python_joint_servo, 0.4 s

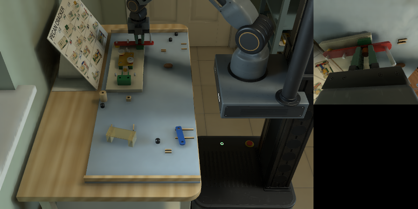R joints 30 45 89 0 47 60, 507 -254 68, 0 0 -100, -100 -1 0, 16. Torso joints 518. Base. Camera 375 1151 1025, 3 -71 -70, -100 -2 -2
arm.servo_j([0.516, 0.777, 1.550, -0.008, 0.816, 1.051])
arm.gripper.move(0.016)
torso.move(0.518)
base.move(0.000, 0.000, 0.000)

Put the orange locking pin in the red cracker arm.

arm.servo_j([0.516, 0.777, 1.552, -0.007, 0.814, 1.051])
arm.gripper.move(0.031)
